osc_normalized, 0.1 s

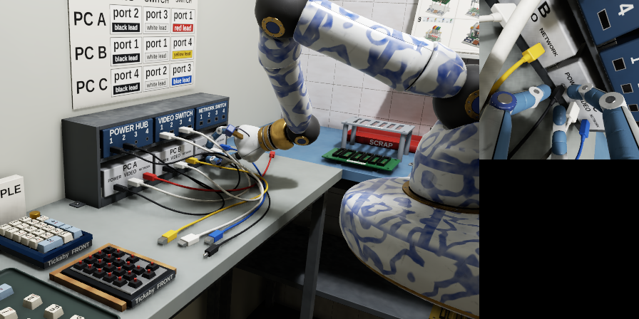R 620 -85 45, 91 4 -40, 24 -86 46, 25, tips 0 -21 147, 17 10 147, -17 11 147. Base. Camera -35 862 383, 50 -82 -29, -84 -54 6

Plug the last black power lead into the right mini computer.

[-0.015, -0.004, -0.009, 0.000, -0.023, -0.003, 0.64, 0.000, 0.000, 0.000, 0.000, 0.000, 0.000, 0.000, 0.000, 0.000, 0.000, 0.000, 0.000]
